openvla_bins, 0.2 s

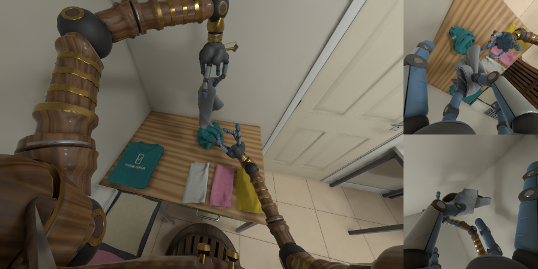R 125 -9 827, -63 -77 3, -69 55 -47, 38, tips 0 -29 179, 144 0 159, 0 29 179, -146 0 158. L 52 -260 682, 0 65 76, 94 27 -22, 2, tips 0 12 178, 115 0 177, 9 -9 179, -115 0 177. Base. Head 11 49. Camera 1673, 0 -65 -76

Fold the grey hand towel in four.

127 126 130 129 125 129 49 128 128 128 128 128 128 128 128 128 128 128 128 130 127 128 128 119 118 0 128 128 128 128 128 128 128 128 128 128 128 128 128 128 128 128 128
